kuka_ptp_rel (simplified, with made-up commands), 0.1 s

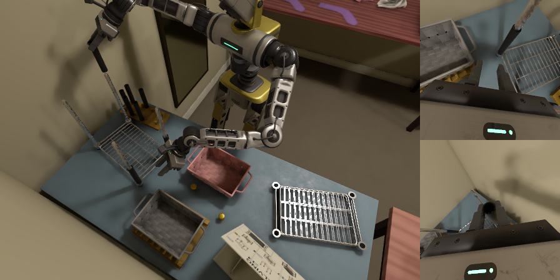R joints 124 59 -95 106 64 -89 67, 530 -337 472, 72 -32 -61, -41 -91 0, 24. L joints 56 27 -57 83 43 -59 21, 627 87 158, 62 -31 -72, -45 -89 0, 33. Torso joints 456. Base. Camera 791 542 986, -40 -40 -82, -69 73 -2

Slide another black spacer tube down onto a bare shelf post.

R: PTP_REL {A1 -0.55, A2 0.41, A3 -0.14, A4 0.52, A5 -0.50, A6 0.38, A7 0.35}
R: GRIP(19.9)
L: PTP_REL {A1 -0.01, A2 0.02, A3 0.00, A4 0.05, A5 -0.02, A6 -0.02, A7 0.03}
